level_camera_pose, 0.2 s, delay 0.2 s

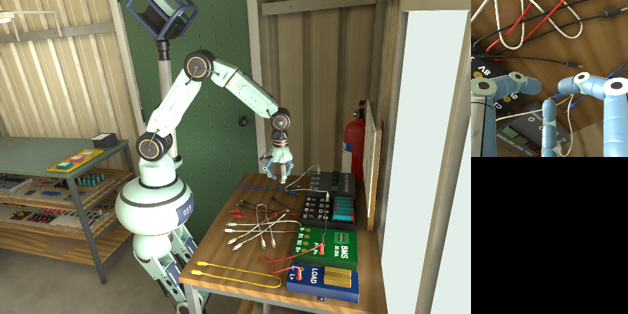R 123 586 1121, -5 100 3, -12 -3 99, 24, tips 0 -20 133, 17 10 133, -17 10 133. Base. Camera 711, -4 39 92, 100 9 0
R531647530495600503488497599024t500500500i500500500m500500500 B500500500

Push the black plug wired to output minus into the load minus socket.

R529649538499600501441499581024t500499499m501500499
